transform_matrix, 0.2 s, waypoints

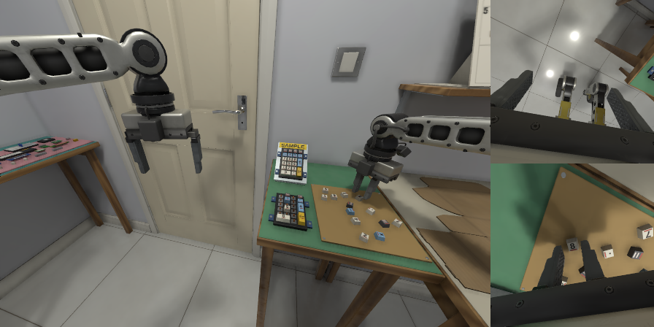R 536 -366 30, 0 0 -100, -91 -41 0, 26. L 447 164 172, 0 0 -100, 0 -100 0, 110. Base. Camera 131 0 355, 88 0 -48, 0 -100 0
right matrix: 0.410 -0.912 -0.003 0.536 -0.912 -0.410 -0.002 -0.366 0.000 0.003 -1.000 0.030; gripper: 0.026
left matrix: 1.000 0.000 0.000 0.447 0.000 -1.000 -0.001 0.164 0.000 0.001 -1.000 0.172; gripper: 0.110
base: 0.000 0.000 0.000

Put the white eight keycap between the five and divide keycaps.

right matrix: 0.410 -0.912 -0.003 0.536 -0.912 -0.410 -0.002 -0.366 0.000 0.004 -1.000 0.020
left matrix: 1.000 0.000 -0.001 0.447 0.000 -1.000 -0.001 0.164 -0.001 0.001 -1.000 0.172
